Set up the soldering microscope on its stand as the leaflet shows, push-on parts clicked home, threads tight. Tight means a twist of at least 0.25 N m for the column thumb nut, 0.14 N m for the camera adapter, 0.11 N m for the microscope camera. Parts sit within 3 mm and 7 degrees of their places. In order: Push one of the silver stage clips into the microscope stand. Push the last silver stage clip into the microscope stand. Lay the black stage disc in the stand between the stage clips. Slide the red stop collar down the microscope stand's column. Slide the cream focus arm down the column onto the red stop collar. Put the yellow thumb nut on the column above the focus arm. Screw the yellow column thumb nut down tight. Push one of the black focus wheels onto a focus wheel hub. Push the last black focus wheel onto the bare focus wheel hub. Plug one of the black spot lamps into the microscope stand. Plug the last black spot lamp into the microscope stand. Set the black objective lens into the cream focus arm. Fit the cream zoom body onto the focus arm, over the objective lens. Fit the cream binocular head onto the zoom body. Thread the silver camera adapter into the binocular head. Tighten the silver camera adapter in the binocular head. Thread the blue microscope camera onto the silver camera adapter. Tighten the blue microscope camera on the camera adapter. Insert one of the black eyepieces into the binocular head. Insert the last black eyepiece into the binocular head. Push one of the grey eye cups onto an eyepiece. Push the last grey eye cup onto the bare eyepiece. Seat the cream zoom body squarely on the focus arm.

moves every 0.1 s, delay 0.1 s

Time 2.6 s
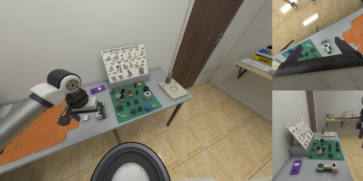C546 R446600304500600501401500487110e413561222

hold
B500499500
B501496501
B502492503
B504488505
B505484506
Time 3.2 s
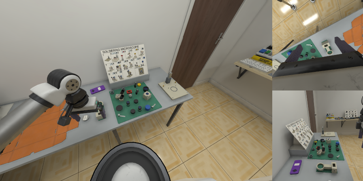C546 R446600304500600501401500487110e413561222

B506480506
B507477508
B508473509
B509470510
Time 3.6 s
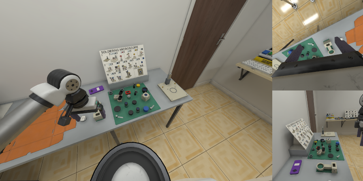C546 R446600304500600501401500487110e413561222

B510467511
B511465513
B511462513
B512460514
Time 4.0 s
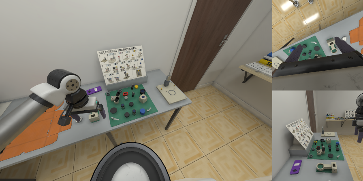C546 R446600304500600501401500487110e413561222

B513458514
B513457515
B513456515
B514455516
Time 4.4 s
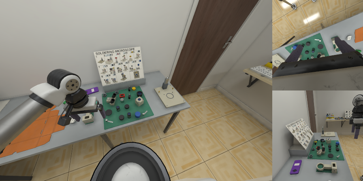C546 R446600304500600501401500487110e413561221

B514454516
B514454516
B514455516
B514456516
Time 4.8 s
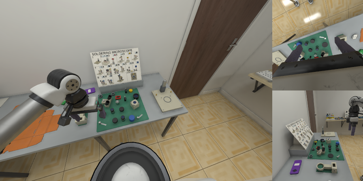C546 R446600304500600501401500487110e413561221

B513456515
B512457514
B512459514
B512462513
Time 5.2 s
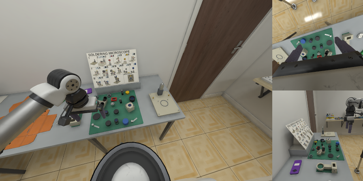C546 R446600304500600501401500487110e412561221

B511464513
B510467512
B509469511
B508472509
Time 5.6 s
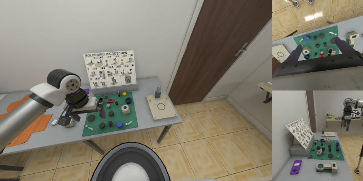C546 R446600304500600501401500487110e412561221

B507476508
B506480507
B505483506
B504487505
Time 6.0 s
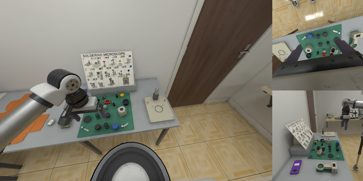C546 R446600304500600501401500487110e412561221

B503491503
B502495501
hold
hold
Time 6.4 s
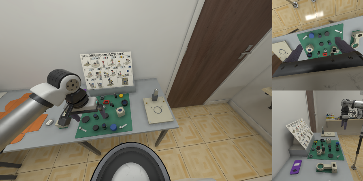C546 R446600304500600501401500487110e413561221

hold
R503506502500495500460
R507513505500490500460
R510521508500485500460
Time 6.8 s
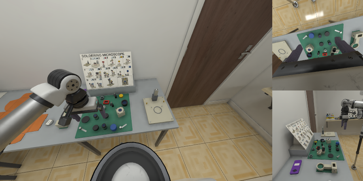C546 R446601305500600501401500484110e412561222

R512527510500480500460
R515533513500475500460
R518537515500472500464
R520539515500470500500
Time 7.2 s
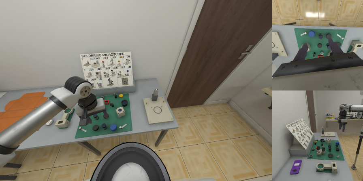C546 R451612309500600501410500457070e411561228

R520540514500469500500
R521541513500468500500
R522541512500468500500
R523539509501469500500
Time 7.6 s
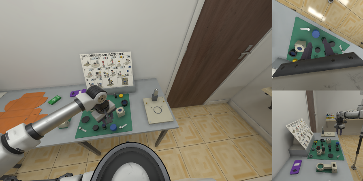C546 R460630315500600500437500422038e409564241

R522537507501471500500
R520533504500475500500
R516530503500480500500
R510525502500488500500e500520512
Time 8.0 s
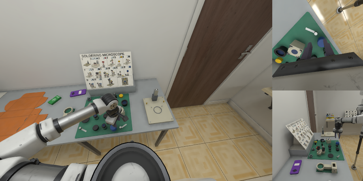C546 R469646318500600500474500403038e408571253

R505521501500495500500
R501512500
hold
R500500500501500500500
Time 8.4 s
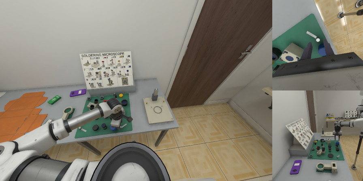C546 R472654318500600499485499401038e408577257

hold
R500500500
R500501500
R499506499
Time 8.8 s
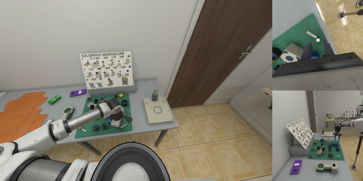C546 R472654319500600500485500401038e408577256

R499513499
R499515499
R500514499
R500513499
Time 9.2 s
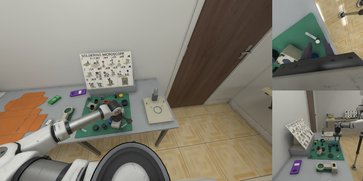C546 R472658318500600500485500401038e408579256

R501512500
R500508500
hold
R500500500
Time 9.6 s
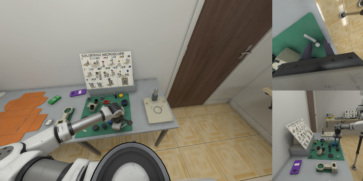C546 R472663318500600500485500401038e408581257

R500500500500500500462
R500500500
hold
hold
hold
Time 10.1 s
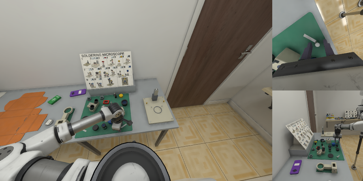C546 R472663318500600500485500401034e408581257

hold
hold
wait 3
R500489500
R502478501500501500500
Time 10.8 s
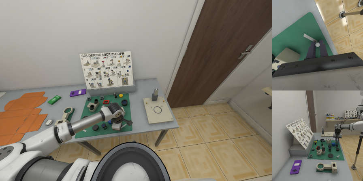C546 R472663318500600500485500401015e408581257

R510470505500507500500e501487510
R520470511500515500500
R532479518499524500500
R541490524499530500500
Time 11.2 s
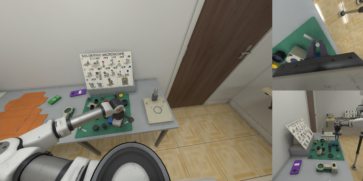C546 R476652320500600500475500403015e409576261

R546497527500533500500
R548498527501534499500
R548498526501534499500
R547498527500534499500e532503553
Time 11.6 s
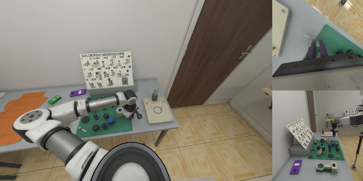C546 R495649331500600500434500425015e417575287

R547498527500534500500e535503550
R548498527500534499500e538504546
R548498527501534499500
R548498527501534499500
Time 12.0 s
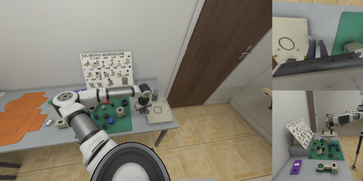C546 R515649342500600499406500466015e432576309

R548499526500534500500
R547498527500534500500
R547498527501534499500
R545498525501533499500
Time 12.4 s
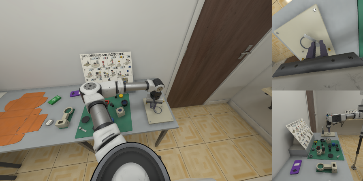C546 R536648353500600499401500515015e451576324

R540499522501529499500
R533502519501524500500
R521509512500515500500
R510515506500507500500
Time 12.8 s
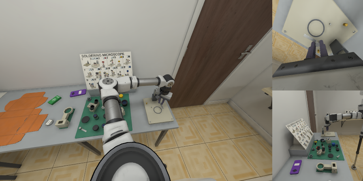C546 R553648362500600500417500555015e468577332

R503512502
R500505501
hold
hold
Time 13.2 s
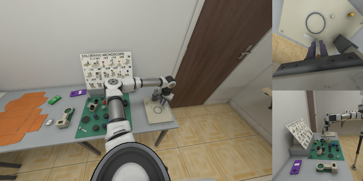C546 R556652364500600500420500560015e471579333

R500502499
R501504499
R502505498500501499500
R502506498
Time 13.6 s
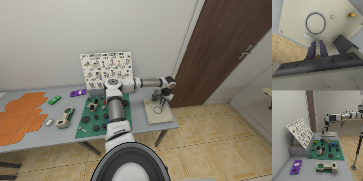C546 R556653364500600500420500560015e471580333

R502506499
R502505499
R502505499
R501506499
